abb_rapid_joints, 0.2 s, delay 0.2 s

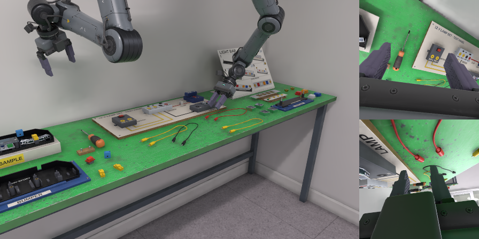R joints 1 44 -31 61 -72 8 143, 216 -307 859, -19 69 -70, -96 -27 0, 39. L joints -26 -9 27 139 74 -115 113, 216 366 1098, 36 -19 -91, 45 -82 35, 94. Torso joints 674. Base. Camera -950 412 1320, 84 -39 -37, -41 -91 2
T_ROB_R: MoveAbsJ [1.3,43.8,-31.3,60.9,-72.5,8.3,142.5], vmax, fine, tool0;
T_ROB_R: g_MoveTo 38.6;
T_ROB_L: MoveAbsJ [-26.4,-9.5,27.3,138.8,74.3,-114.7,113.1], vmax, fine, tool0;
T_ROB_L: g_MoveTo 94.0;
Set_torso [674.2];
Set_base [0.0,0.0,0.0];

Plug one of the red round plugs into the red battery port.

T_ROB_R: MoveAbsJ [5.2,39.0,-36.7,55.9,-72.0,5.2,138.2], vmax, fine, tool0;
T_ROB_R: g_MoveTo 34.2;
